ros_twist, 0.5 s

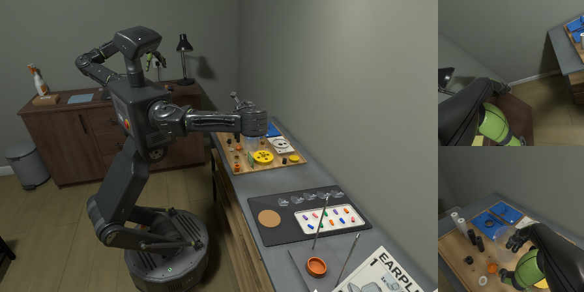R 476 -150 181, -3 48 -87, 100 -6 -7, 38, tips 15 20 124, 24 73 125, 6 73 125, -10 40 67, -22 39 60. L 313 483 385, 0 0 -100, -100 0 0, 96, tips 15 12 123, 21 -106 124, 4 -106 125, -13 -107 122, -28 -104 102. Base. Camera -307 -1000 815, 49 68 -55, 80 -60 -3

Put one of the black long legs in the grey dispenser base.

right_twist: {linear: {x: 0.104, y: 0.205, z: 0.021}, angular: {x: 0.16, y: -0.08, z: 0.39}}
right_gripper: {position: 0.037}
right_thumb: {thumb_x: 0.000, thumb_y: 0.000, thumb_z: 0.000}
right_index: {index_x: 0.000, index_y: 0.000, index_z: 0.000}
right_middle: {middle_x: 0.000, middle_y: 0.000, middle_z: 0.000}
right_ring: {ring_x: 0.000, ring_y: 0.000, ring_z: 0.000}
right_little: {little_x: 0.000, little_y: 0.000, little_z: 0.000}
left_twist: {linear: {x: 0.001, y: 0.001, z: -0.001}, angular: {x: 0.00, y: 0.00, z: 0.00}}
left_gripper: {position: 0.096}
left_thumb: {thumb_x: 0.000, thumb_y: 0.000, thumb_z: 0.000}
left_index: {index_x: 0.000, index_y: 0.000, index_z: 0.000}
left_middle: {middle_x: 0.000, middle_y: 0.000, middle_z: 0.000}
left_ring: {ring_x: 0.000, ring_y: 0.000, ring_z: 0.000}
left_little: {little_x: 0.000, little_y: 0.000, little_z: 0.000}
cmd_vel: {linear: {x: 0.000, y: 0.000}, angular: {z: 0.000}}
